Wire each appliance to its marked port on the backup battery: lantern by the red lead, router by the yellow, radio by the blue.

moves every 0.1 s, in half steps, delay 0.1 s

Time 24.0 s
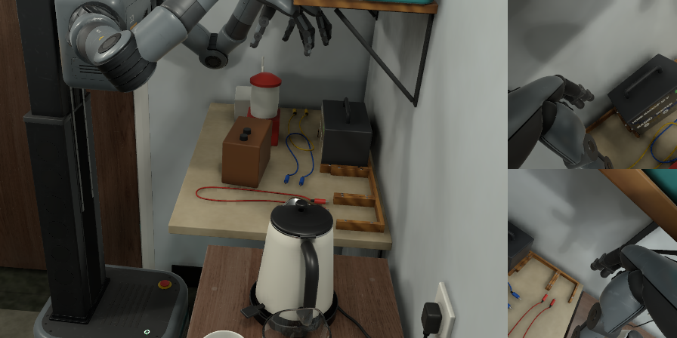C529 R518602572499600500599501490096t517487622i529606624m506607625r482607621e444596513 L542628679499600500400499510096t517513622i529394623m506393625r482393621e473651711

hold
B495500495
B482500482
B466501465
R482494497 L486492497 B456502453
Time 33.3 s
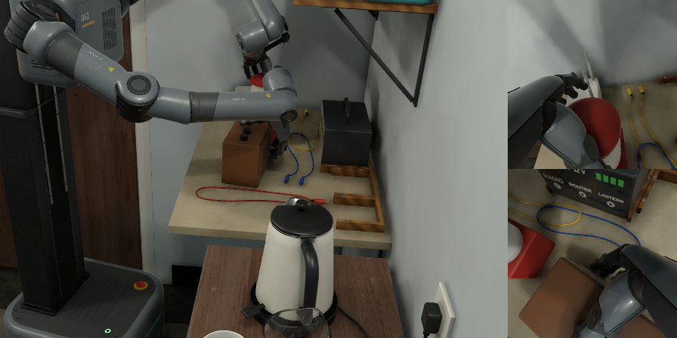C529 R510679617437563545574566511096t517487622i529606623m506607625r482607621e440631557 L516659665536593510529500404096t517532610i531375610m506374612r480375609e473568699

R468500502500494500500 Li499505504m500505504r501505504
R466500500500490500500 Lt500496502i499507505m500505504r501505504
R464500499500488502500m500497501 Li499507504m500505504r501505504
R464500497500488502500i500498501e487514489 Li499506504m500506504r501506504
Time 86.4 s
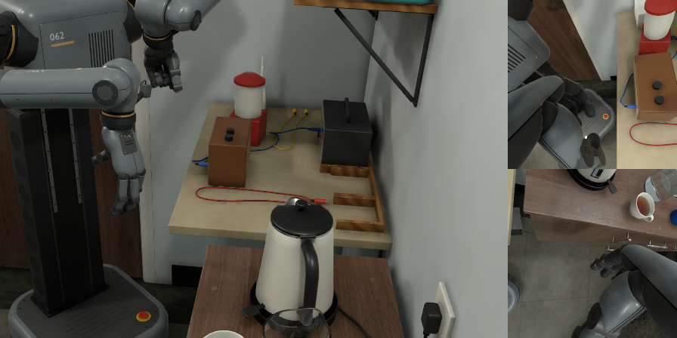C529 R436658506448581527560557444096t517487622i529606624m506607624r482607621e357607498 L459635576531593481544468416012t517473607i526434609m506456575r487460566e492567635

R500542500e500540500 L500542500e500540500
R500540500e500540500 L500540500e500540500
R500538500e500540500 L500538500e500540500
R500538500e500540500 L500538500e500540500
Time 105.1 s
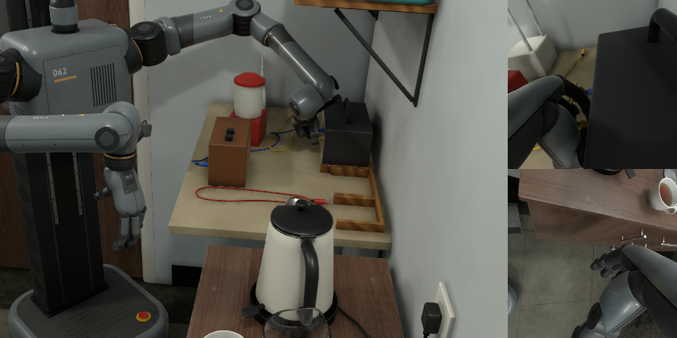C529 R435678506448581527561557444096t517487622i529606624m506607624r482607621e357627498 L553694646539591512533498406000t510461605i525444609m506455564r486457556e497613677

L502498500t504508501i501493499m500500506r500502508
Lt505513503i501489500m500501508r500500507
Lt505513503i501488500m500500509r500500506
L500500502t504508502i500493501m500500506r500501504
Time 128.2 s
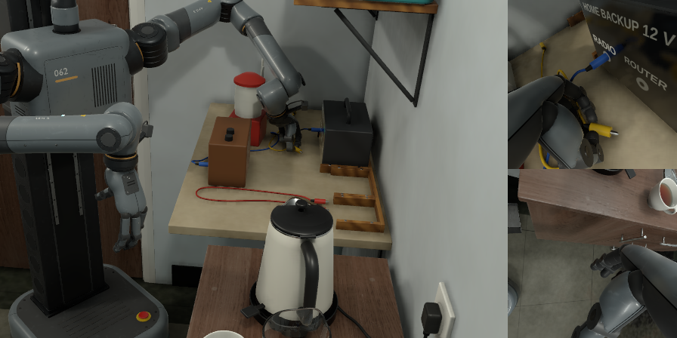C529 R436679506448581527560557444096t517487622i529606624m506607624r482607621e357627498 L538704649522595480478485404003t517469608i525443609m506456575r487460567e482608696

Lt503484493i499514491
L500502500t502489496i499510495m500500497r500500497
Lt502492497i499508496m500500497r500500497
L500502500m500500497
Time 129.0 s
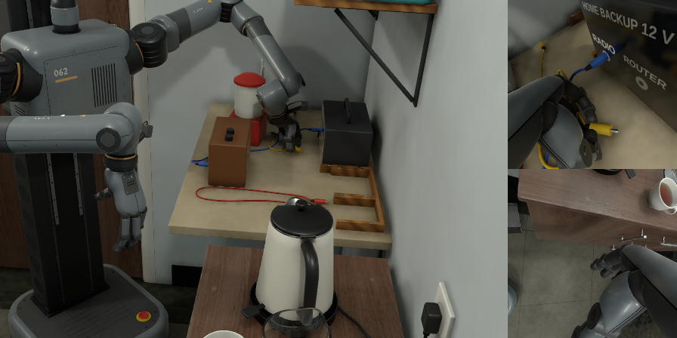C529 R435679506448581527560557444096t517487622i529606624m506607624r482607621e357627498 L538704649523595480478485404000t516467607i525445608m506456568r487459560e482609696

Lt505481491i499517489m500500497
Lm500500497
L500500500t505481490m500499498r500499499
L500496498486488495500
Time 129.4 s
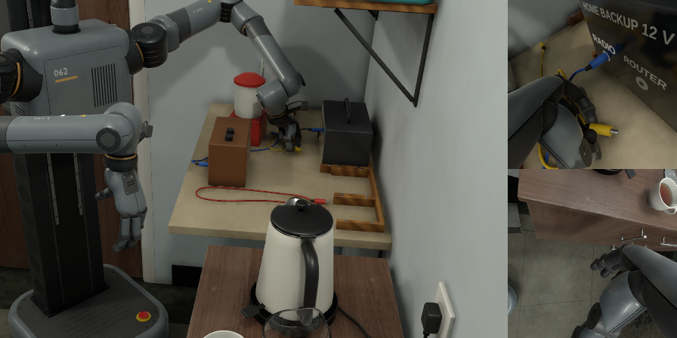C529 R435679506448581527560557444096t517487622i529606624m506607624r482607621e357627498 L538704649523595480478485404000t515466607i525445609m506456564r487458557e482609696

L501490492467474490500r500499499
L506488466478482494500t505486493i499514491m500500499r500499499
L515488431506504502500t504490496i499510495
L518490415519496509500i499510494
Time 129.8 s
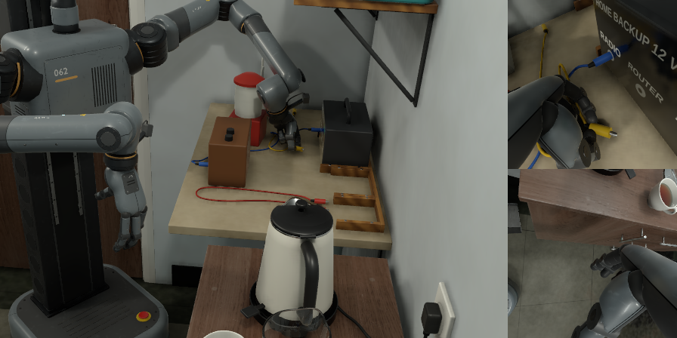C529 R435678507448581526561557444096t517487622i529606624m506607624r482607621e357627498 L539702644529591471488474404000t514466607i525445609m506455563r486457556e481608697

L510488424519468511500t504491496i499509495
L493482461513448511500t504490496i499510495
L480480505505440508500t504488494i499512493
L473480542502442504500t504486494i499513492m500500501
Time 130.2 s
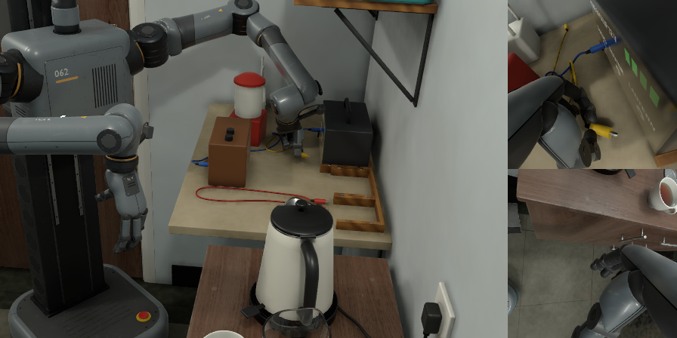C529 R436679506448581527560557444096t517487622i529606624m506607624r482607621e357627498 L540699631525596489515485402000t515466608i525445609m506455563r486457556e494614682

L469482564500450504500t505484492i499515490
L471486562498460504500t506482491i499517489
L476490548500468502500t506480489i499518487
L484492529500480502500t506483491i499516489
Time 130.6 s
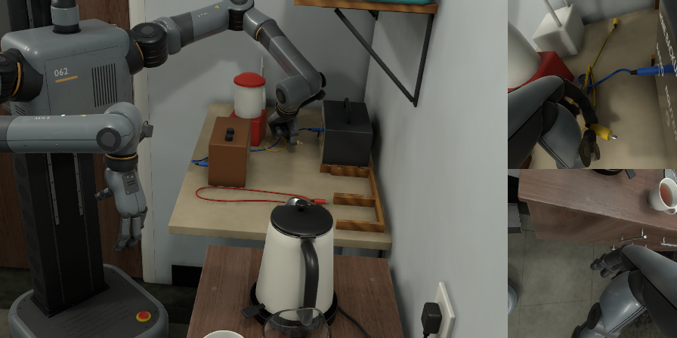C529 R436679506448581527560557444096t517487622i529606624m506607624r482607621e357627498 L533696644525597498549485414000t514466608i525446609m506455564r486457556e491612687

Lt505487494i499512492m500500499
Lt505491496i499509494
hold
hold
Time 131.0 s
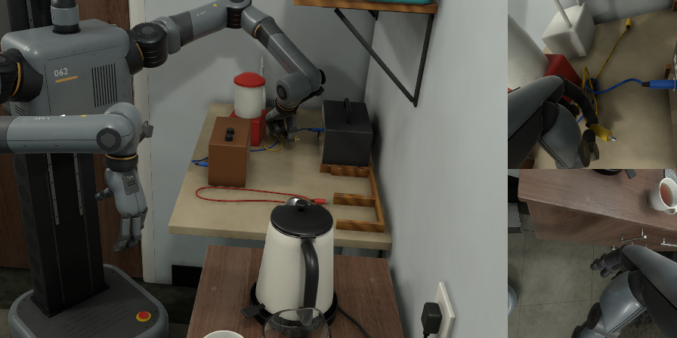C529 R436679506448581527560557444096t517487622i529606624m506607624r482607621e357627498 L532695647525597499554485417000t513465608i525446609m506455563r486457556e489611689

L503506488
L506516474502502500500
L509522465504506500500
L509524463502506500500
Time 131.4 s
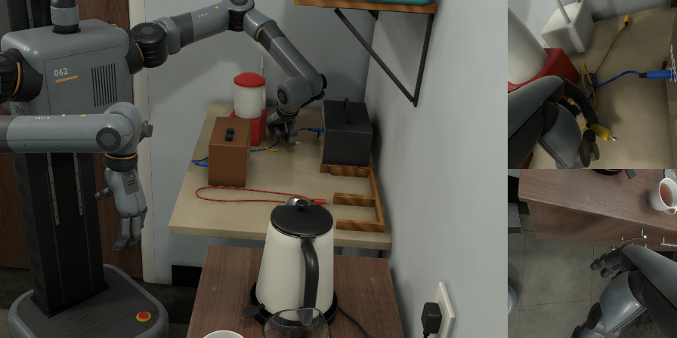C529 R436679506448581527560557444096t517487622i529606624m506607624r482607621e357627498 L533697643524597500553486416000t513465608i525446609m506455563r486457556e491612687

L506524472502506498500e518508471
L503524484
L503516492500502500500
L500508498
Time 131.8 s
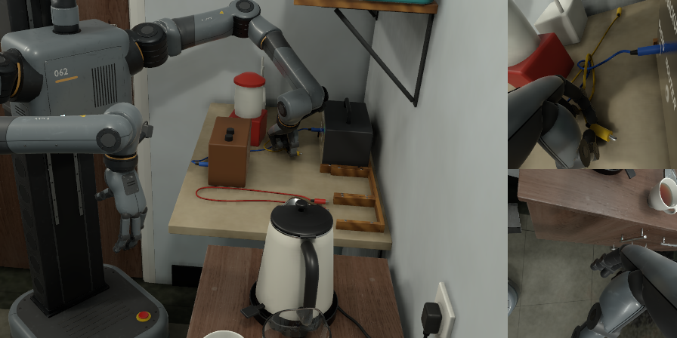C529 R436679506448581527560557444096t517487622i529606624m506607624r482607621e357628498 L534703637525597501550488414000t513465608i525446609m506455563r486457556e495615680

hold
hold
hold
L500502500
L500506500
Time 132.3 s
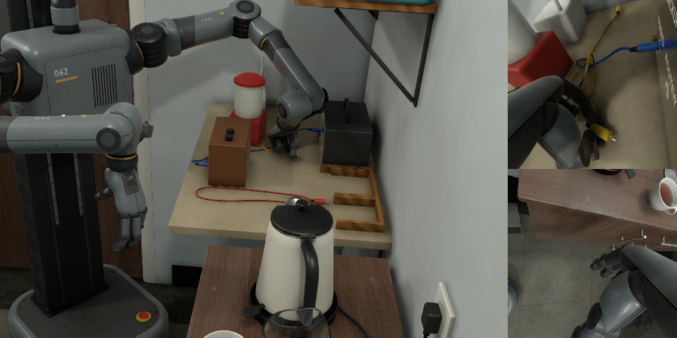C529 R436679506448581527560557444096t517487622i529606624m506607624r482607621e357627498 L534703637525597500550488414000t513465608i525446609m506455563r486457556e496616680

L500508500
L500508500
L500500500t505488495i499511493m500500501
Lt505487495i499512493
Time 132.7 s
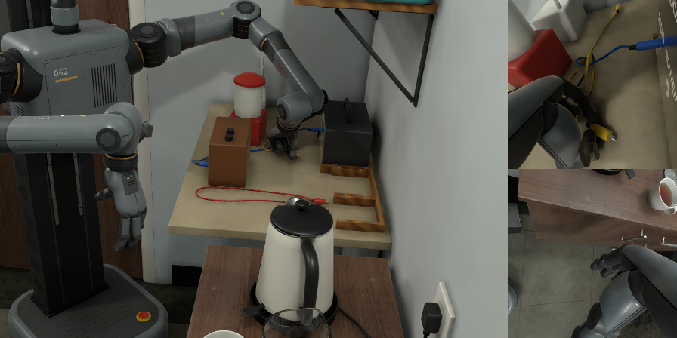C529 R435679506448581527560557444096t517487622i529606624m506607624r482607621e357627498 L534704637525597500550488414000t513466607i525446609m506455563r486457556e496616680

hold
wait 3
Lr500500501
Lt505493496i500506495m500501503r500501503
Lt504502500i501495498m500502507r500503506
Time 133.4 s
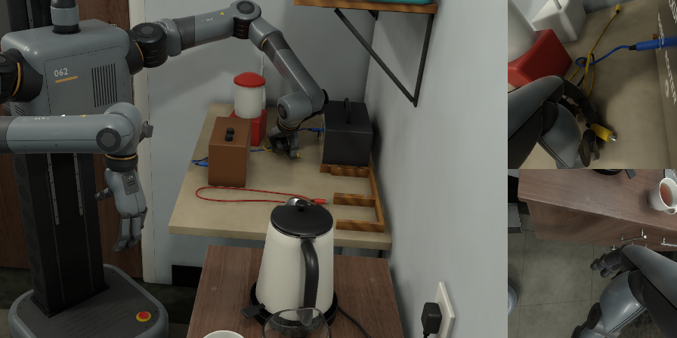C529 R436679506448581527560557444096t517487622i529606624m506607624r482607621e357628498 L534704637525597500550488414000t513465608i525446610m506455564r486457556e496616680

Lt504507500i501489499m500500507r500501506
Lt503509501i501488500m500500506r500501506
Lt501509501i501490500m500500506r500500506
Lt500503500i500493500m500500504r500501504
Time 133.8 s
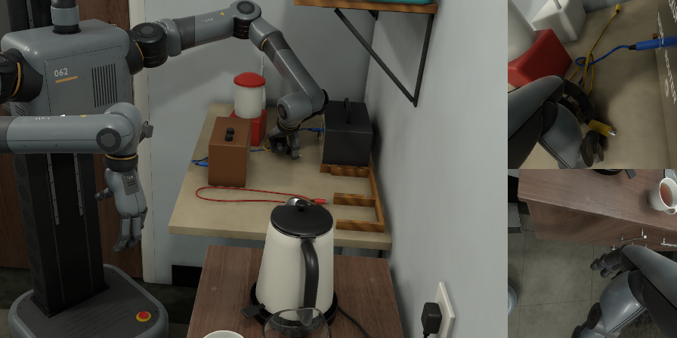C529 R436679506448581527560557444096t517487622i529606624m506607624r482607621e357628498 L534704637525597500550488414008t517471608i525437608m506456571r487459563e496616680

hold
Li500498501
hold
Li500500501
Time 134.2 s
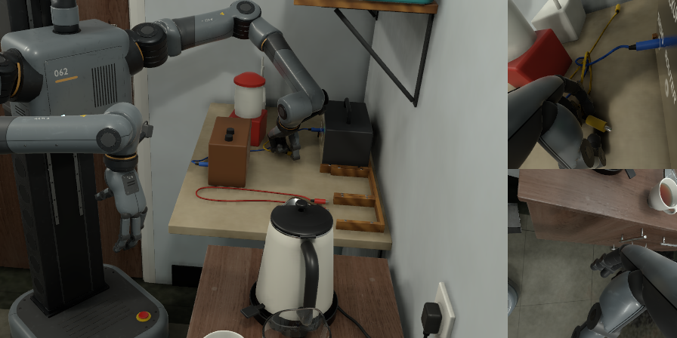C529 R436679506448581527560557444096t517487622i529606624m506607624r482607621e357628498 L534704637525597500550488414014t517474608i526431608m506456575r487460567e496616680

Li500501501
L498496500500502500500i500502501
L498484500500508500500
L496474500500516500500i500502500
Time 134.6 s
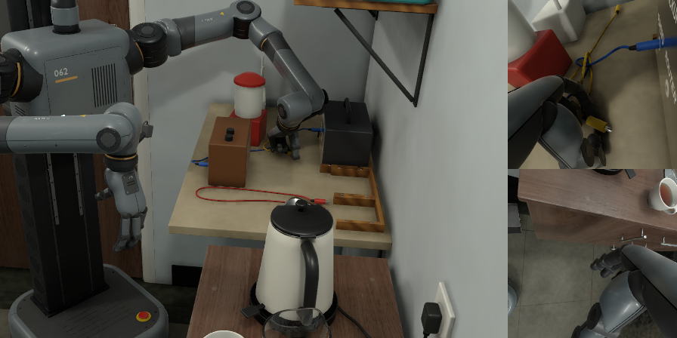C529 R436679506448581527560557444096t517487622i529606624m506607624r482607621e357628498 L534704637524597500549488414013t517474608i526432610m506456575r487460567e496616680

L494478500500526500500
L494486500500534500500i500501499
L496490500500536500500
L494494500500536500500
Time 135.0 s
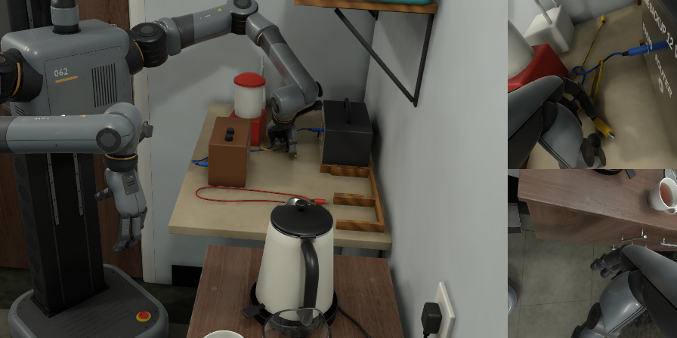C529 R436679506448581527560557444096t517487622i529606624m506607624r482607621e357628498 L533699637524597495529488405012t517473608i526434609m506456575r487460567e493613684

L494494502500536500500
L492492499500536500500
L492492499500534500500
L492492499500532500500
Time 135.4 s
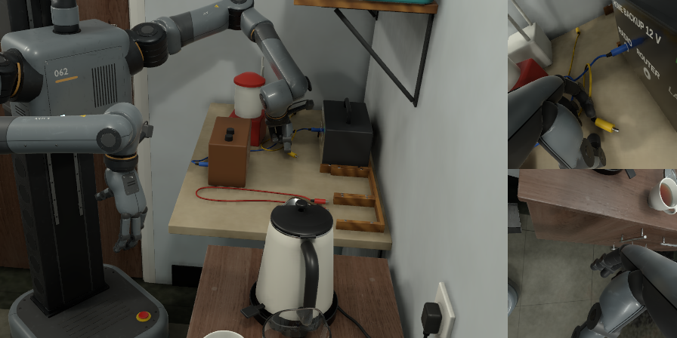C529 R436679506448581527560557444096t517487622i529606624m506607624r482607621e357628498 L532698637522597489505488401012t517473608i526434609m506456575r487460567e490611687

L494496500500520500500
L498498500
hold
hold
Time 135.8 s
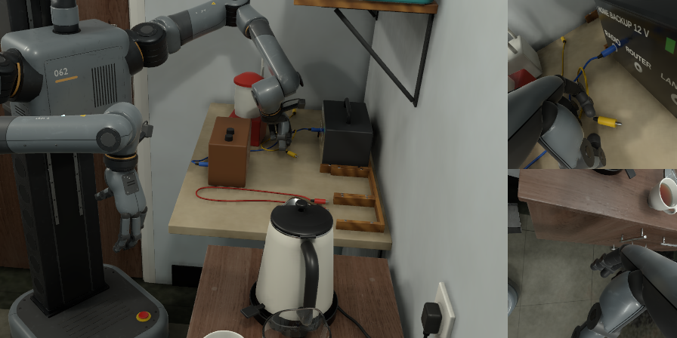C529 R436679506448581527560557444096t517487622i529606624m506607624r482607621e357628498 L530697637520597486490488401012t517473608i526434609m506456575r487460567e488610690

hold
L504502504500504500500
L506506506498508500500
L506506506498512500500
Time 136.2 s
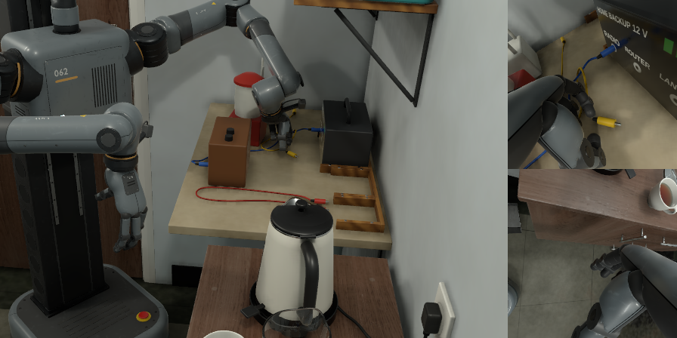C529 R436679506448581527560557444096t517487622i529606624m506607624r482607621e357628498 L531697637520597486489488401012t517473608i526434609m506456575r487460567e488610690

L506506506500514500500
L508506507500516500500
L508506507500516500500
L506506506500516500500
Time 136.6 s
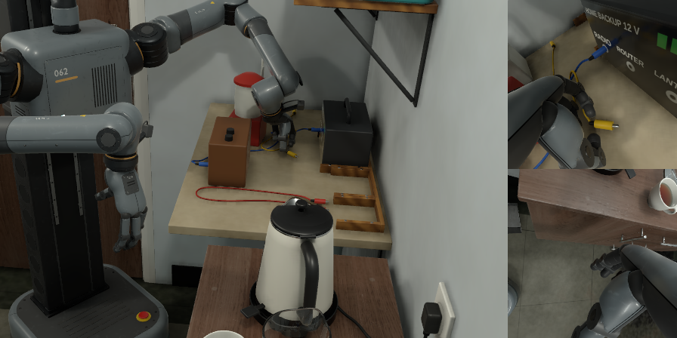C529 R436679506448581527560557444096t517487622i529606624m506607624r482607621e357628498 L532699638518597483479487403012t517473608i526434609m506456575r487460567e486609692

L506506506500516500500
L506508506500514500500
L504508504500510500500
L502508502500506500500
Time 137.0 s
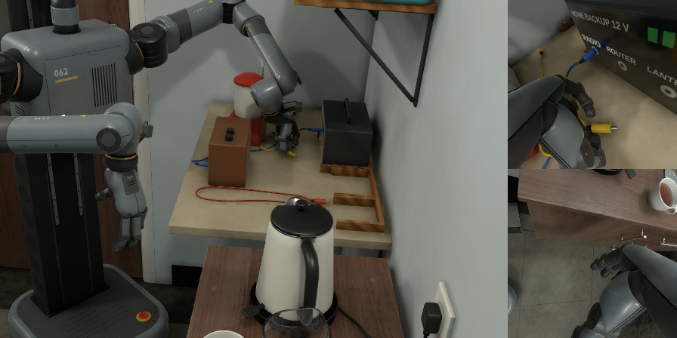C529 R436679506448581527560557444096t517487622i529606624m506607624r482607621e357628498 L534700640516597481467487406012t517473608i526434609m506456575r487460567e484609694

L502510502498504500500
L502510502
L502510500
L500510500
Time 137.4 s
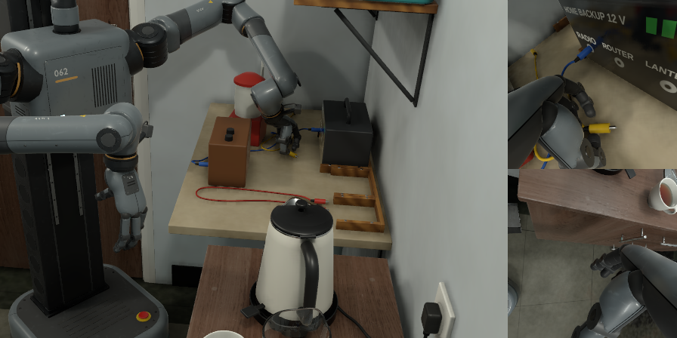C529 R436679506448581527560557444096t517487622i529606624m506607624r482607621e357628498 L534702640515597480464487408012t517473608i526434609m506456575r487460567e484609694

L500510500
L500510500
L498510500
L498498500i500500501
